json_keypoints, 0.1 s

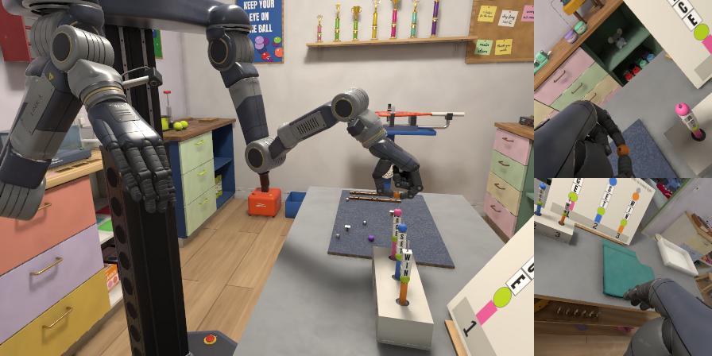R 355 -240 250, 0 0 -100, 100 0 0, 96, tips 15 -12 123, 21 106 124, 4 106 125, -13 107 122, -28 104 102. L 564 241 150, 1 0 -100, -94 -33 -1, 3, tips 18 -33 106, 18 -59 109, 7 -44 68, -10 -41 61, -21 -40 55. Base. Camera 826 -493 412, -64 72 -28, 75 66 -2
{"right": {"points": [355.3, -239.9, 369.5, 297.1, -239.7, 249.7, 413.1, -239.9, 249.4], "thumb": [14.9, -12.0, 123.1], "index": [21.1, 105.6, 124.2], "middle": [4.0, 106.3, 125.3], "ring": [-12.5, 106.7, 121.6], "little": [-28.2, 104.3, 102.2]}, "left": {"points": [563.3, 241.0, 269.7, 553.2, 237.5, 149.6, 575.0, 245.1, 149.8], "thumb": [17.6, -33.3, 106.1], "index": [18.1, -58.6, 108.6], "middle": [6.7, -44.2, 68.3], "ring": [-9.7, -41.2, 61.0], "little": [-21.0, -40.1, 54.9]}, "base": [0.0, 0.0, 0.000]}

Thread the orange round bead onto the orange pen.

{"right": {"points": [355.2, -240.0, 369.7, 296.8, -239.7, 249.9, 412.8, -240.0, 249.5]}, "left": {"points": [581.6, 202.5, 296.0, 572.2, 198.3, 176.0, 591.4, 205.6, 176.0], "thumb": [17.6, -34.3, 106.1], "index": [19.1, -54.6, 106.6], "middle": [6.7, -44.3, 68.3], "ring": [-9.8, -41.1, 61.1], "little": [-20.6, -40.1, 54.7]}}
